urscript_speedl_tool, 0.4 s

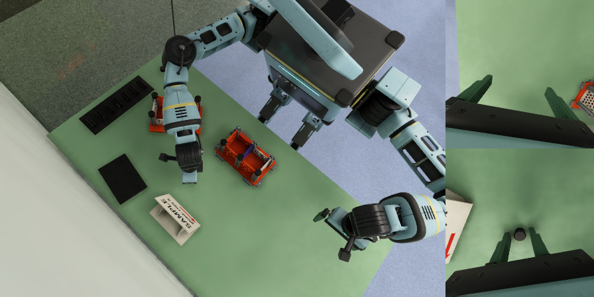R -38 1012 331, 0 100 1, -5 -1 100, 38. L 407 876 116, 0 100 0, -74 0 67, 110. Base. Camera 1028, 7 91 40, 100 -8 0

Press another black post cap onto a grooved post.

speedl(in_tool([-0.001, 0.000, 0.000, 0.02, -0.01, 0.00]), a=5) # right
rq_move(255) # right
speedl(in_tool([0.000, 0.000, 0.000, 0.00, 0.00, 0.00]), a=5) # left
rq_move(0) # left
set_base([0.000, 0.000, 0.000])
